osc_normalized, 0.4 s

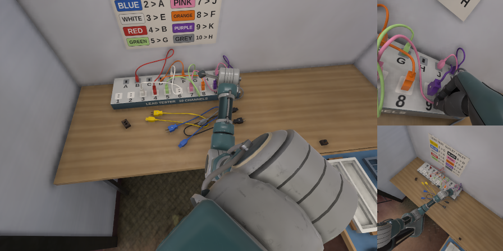R 430 -592 61, 8 -5 -100, 52 -85 8, 0, tips 15 42 125, 18 51 126, 7 43 70, -10 40 62, -21 39 57. Base. Head -45 57. Camera 100 -51 693, 38 -38 -84, -71 -71 0

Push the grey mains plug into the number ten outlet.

[-0.010, 0.047, 0.046, -0.033, 0.053, 0.163, 1.00, 0.000, 0.000, 0.000, 0.000, 0.000, 0.000, 0.000, 0.000, -0.023, 0.001, 0.003, -0.017, -0.003, 0.003, -0.017, 0.000, 0.000, 0.000, 0.000, 0.000]
